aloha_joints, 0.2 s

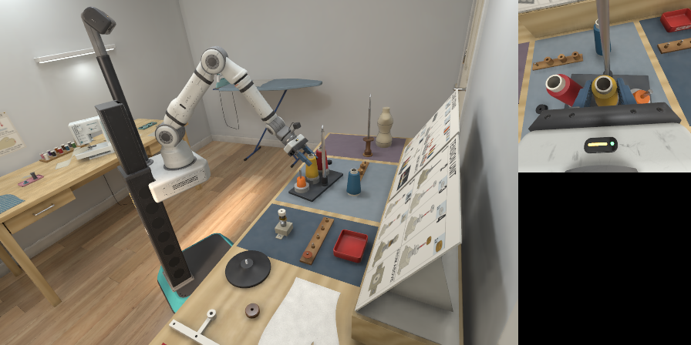R joints 41 40 112 57 -29 148, 480 -492 920, 22 -74 -64, -96 -28 0, 45. Torso joints 514. Base. Camera -280 -1284 1493, 46 75 -48, 80 -58 -15
[0.724, 0.691, 1.948, 0.997, -0.505, 2.589, 0.40, 0.514, 0.000, 0.000, 0.000]

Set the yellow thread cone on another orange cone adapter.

[0.724, 0.690, 1.949, 0.996, -0.504, 2.589, 0.31, 0.514, 0.000, 0.000, 0.000]
